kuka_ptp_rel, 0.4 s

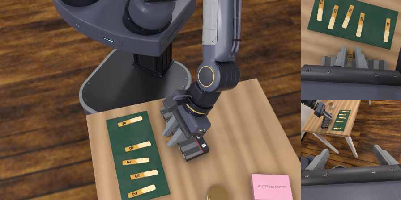R joints -14 1 0 108 31 51 115, 413 -50 272, 26 73 -63, 89 -44 -14, 110. L joints 49 19 6 102 20 42 -96, 421 440 32, 40 -29 -87, -58 -82 0, 22. Torso joints 418. Camera 753 631 781, -45 -33 -83, -53 85 -5

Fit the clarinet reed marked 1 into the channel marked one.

L: PTP_REL {A1 0.01, A2 -0.03, A3 -0.01, A4 0.00, A5 -0.01, A6 0.05, A7 0.01}
L: GRIP(8.5)
